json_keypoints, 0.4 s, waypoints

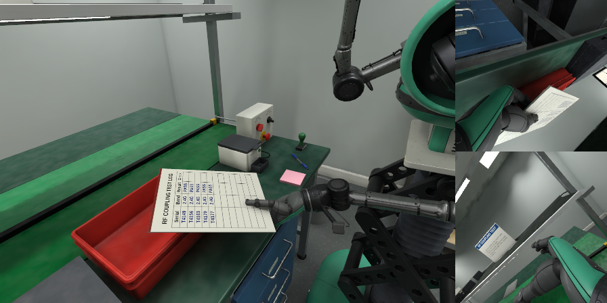R 456 57 1401, 44 89 -6, 90 -44 7, 96, tips 15 -12 123, 21 106 124, 4 106 125, -13 107 122, -28 104 102. L 352 340 888, 77 49 40, -34 -21 92, 0, tips 17 -42 124, 22 -54 126, 5 -54 125, -12 -53 121, -27 -50 109. Camera 102 727 1300, 54 -68 -48, -80 -59 -7
{"right": {"points": [402.7, -50.0, 1408.4, 403.9, 82.8, 1396.7, 507.8, 31.8, 1405.4], "thumb": [15.0, -12.0, 123.1], "index": [21.1, 105.6, 124.2], "middle": [4.0, 106.3, 125.3], "ring": [-12.5, 106.7, 121.6], "little": [-28.1, 104.4, 102.2]}, "left": {"points": [259.3, 281.0, 839.6, 348.6, 337.8, 897.1, 355.4, 342.1, 878.8], "thumb": [16.6, -41.7, 124.3], "index": [22.1, -53.9, 125.5], "middle": [5.3, -53.5, 124.6], "ring": [-12.5, -52.6, 121.1], "little": [-26.8, -49.8, 108.6]}}

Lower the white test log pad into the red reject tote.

{"right": {"points": [403.3, -50.0, 1408.4, 404.5, 82.7, 1396.8, 508.4, 31.9, 1405.4]}, "left": {"points": [359.4, 269.2, 882.7, 431.0, 358.3, 920.7, 434.0, 361.9, 901.3], "thumb": [17.4, -74.7, 106.3], "index": [19.3, -35.0, 116.5], "middle": [5.1, -44.9, 120.3], "ring": [-12.0, -50.8, 119.9], "little": [-26.4, -49.6, 108.9]}}
